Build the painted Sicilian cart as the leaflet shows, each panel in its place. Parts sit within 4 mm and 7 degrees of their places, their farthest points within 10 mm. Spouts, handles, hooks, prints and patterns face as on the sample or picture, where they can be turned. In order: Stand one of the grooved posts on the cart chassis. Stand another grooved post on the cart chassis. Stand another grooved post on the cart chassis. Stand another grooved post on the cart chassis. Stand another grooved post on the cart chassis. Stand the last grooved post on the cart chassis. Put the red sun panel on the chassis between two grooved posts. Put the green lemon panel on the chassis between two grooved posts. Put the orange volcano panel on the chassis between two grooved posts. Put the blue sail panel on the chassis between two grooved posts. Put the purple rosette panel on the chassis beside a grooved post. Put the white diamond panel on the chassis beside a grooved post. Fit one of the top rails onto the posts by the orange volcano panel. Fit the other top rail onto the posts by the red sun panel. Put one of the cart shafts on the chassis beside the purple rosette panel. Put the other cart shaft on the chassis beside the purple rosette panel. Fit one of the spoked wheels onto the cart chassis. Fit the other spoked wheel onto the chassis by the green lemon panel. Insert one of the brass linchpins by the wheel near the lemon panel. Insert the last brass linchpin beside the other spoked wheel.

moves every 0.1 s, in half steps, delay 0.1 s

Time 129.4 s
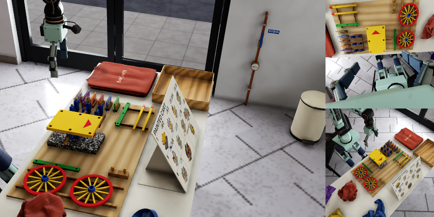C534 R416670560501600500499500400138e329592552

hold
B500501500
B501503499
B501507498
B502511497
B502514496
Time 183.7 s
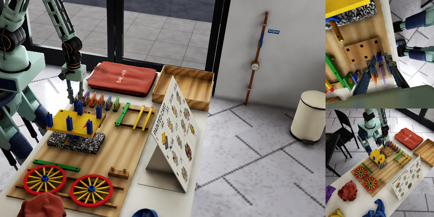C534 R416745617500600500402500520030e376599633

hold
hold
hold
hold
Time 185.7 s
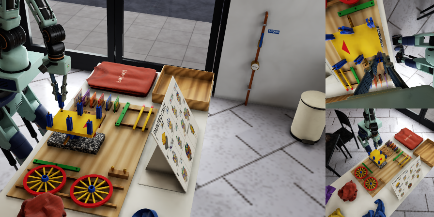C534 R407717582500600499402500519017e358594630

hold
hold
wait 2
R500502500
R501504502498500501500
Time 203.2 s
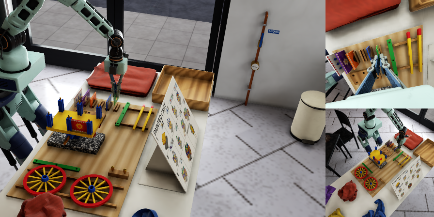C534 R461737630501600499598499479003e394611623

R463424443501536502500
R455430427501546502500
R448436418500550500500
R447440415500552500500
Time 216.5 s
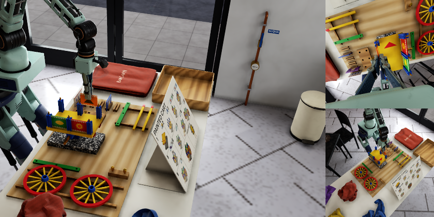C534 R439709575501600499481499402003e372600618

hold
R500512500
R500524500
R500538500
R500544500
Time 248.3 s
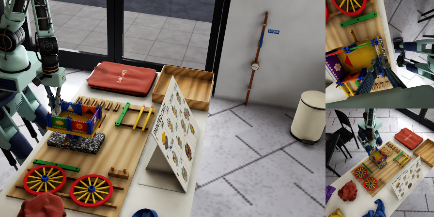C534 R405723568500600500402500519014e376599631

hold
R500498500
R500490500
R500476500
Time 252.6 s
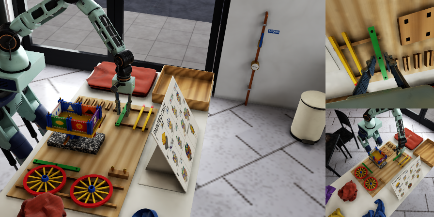C534 R472755615500600500402500519031e414630651

hold
hold
hold
hold
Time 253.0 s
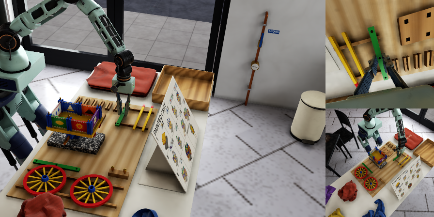C534 R472755615500600500402500519017e414630651

hold
R499492498500498500500
R496482495500494500500
R485460488500482500500
R476438479500468500500
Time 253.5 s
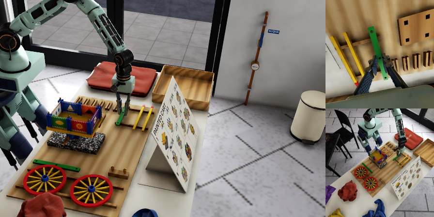C534 R471753614500600500402500517017e413629651

R464416470500452500500
R455402461501438502500
R449396456501432502500e433436472
R448396454501430502500
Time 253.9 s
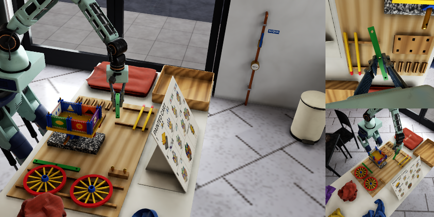C534 R463734607501600500403501477017e398613644

R446400453499430503500
R444408448499430503500
R435432442501430502500
R426454434501430502500
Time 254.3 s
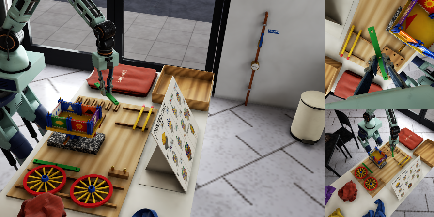C534 R450713596501600500428500431017e383602638

R418480429501432502500
R419498431500438500500
R434508443500450500500
R451512458499462503500
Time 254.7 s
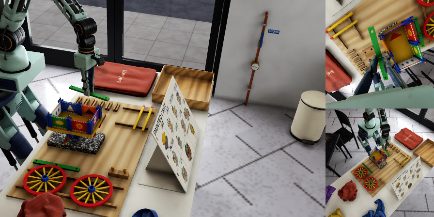C534 R435709583501600500463501407017e375599632

R475512477499480503500
R490508491498492501500
R497504499
R500502500500500500500
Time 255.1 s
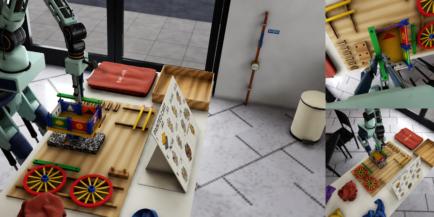C534 R428711577500600500481500402017e373598630

hold
hold
hold
hold
R501504502
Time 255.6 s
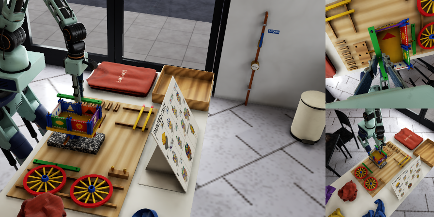C534 R428712577500600500481500402017e373598630

R501508502
R500512500501500502500
R500512500
R500510500
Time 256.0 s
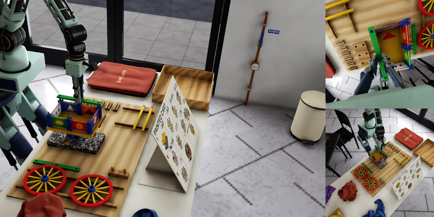C534 R428714577500600500481500402017e375599629

R500508500
hold
hold
hold
hold
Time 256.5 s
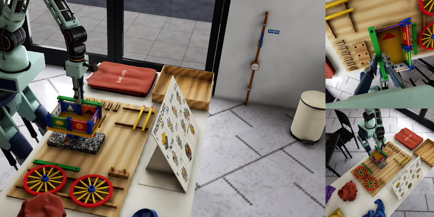C534 R428714577499600500481500402017e375599629

R500500500
R500498500
R500498500500500500510
R500498500500500500509
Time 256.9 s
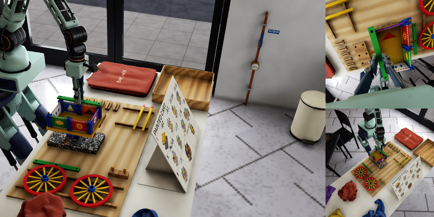C534 R428714577499600500480500402017e375599629

hold
hold
hold
R500494500499500498500
R500488500
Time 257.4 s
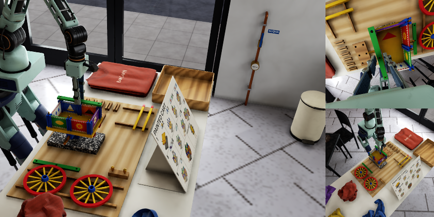C534 R428714577499600500480500402026e375599629

R500484500
R500484500
hold
hold
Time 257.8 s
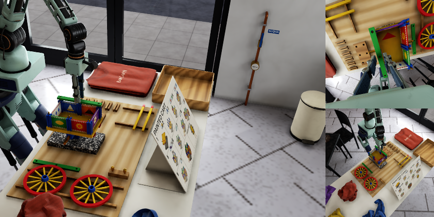C534 R428711577500600500481500402026e373598630

R502500499500500500483
hold
R501500502
hold
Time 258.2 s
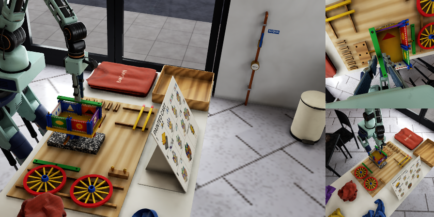C534 R428711577500600500481500402015e373598630

hold
R500502500
R500504500
R500506500
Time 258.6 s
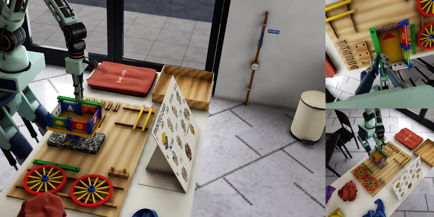C534 R428711577500600500481500402008e373598630

R500510500
R500514500
R499516498
R499516498
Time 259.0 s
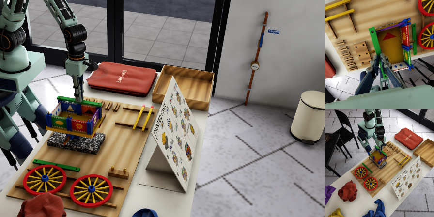C534 R429713577500600500481500402008e374599630

R500518500
R500522500
R500528500
R500528500
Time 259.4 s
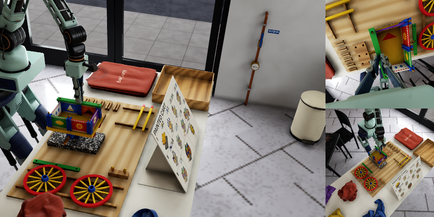C534 R429715577501600500481500402008e375599629

R498532501
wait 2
R498526501
R498516501
R498498501
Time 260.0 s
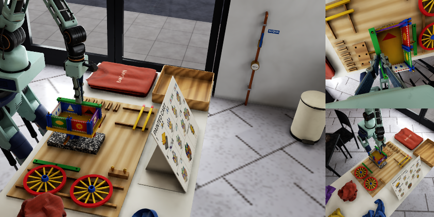C534 R429715577501600500481500402008e375599629

R497474499
R489448487499500498500
R479440471499500496523
R463452447499500492500
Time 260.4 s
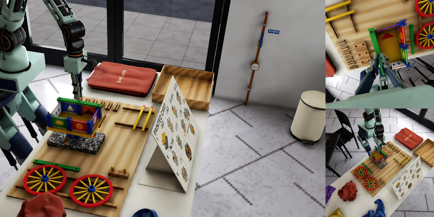C534 R427707576501600499481500402008e372598630

R447472427499500490500
R436494412499502490500
R431512405498500488500
R434536407497500486500
